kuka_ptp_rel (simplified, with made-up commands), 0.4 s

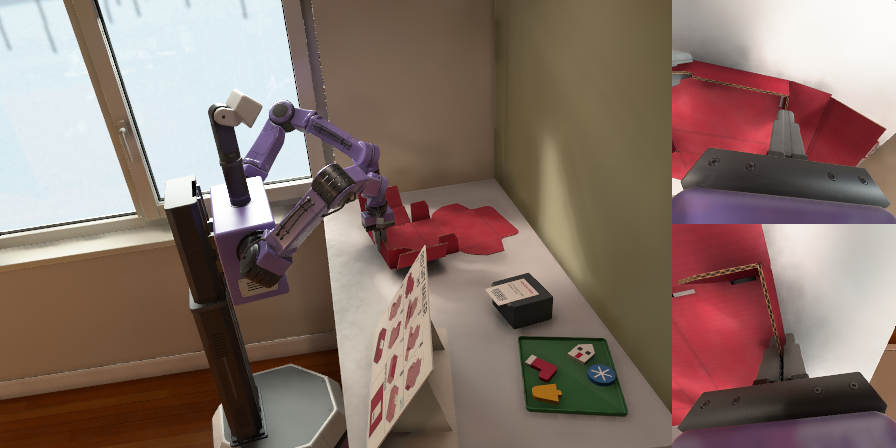R joints 136 10 48 102 -25 -70 -11, 447 -24 841, 0 0 -100, -100 -2 0, 8. L joints 139 29 46 106 -31 -80 78, 480 130 883, 5 0 -100, -3 100 0, 0. Torso joints 593. Base. Camera 73 -1558 1825, 14 86 -49, 96 -23 -13

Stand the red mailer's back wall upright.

R: PTP_REL {A1 -0.08, A2 0.26, A3 0.11, A4 0.05, A5 0.56, A6 -0.40, A7 -0.17}
R: GRIP(0.0)
L: PTP_REL {A1 2.24, A2 -0.43, A3 0.76, A4 -1.82, A5 4.36, A6 -4.07, A7 -0.21}
L: GRIP(15.0)
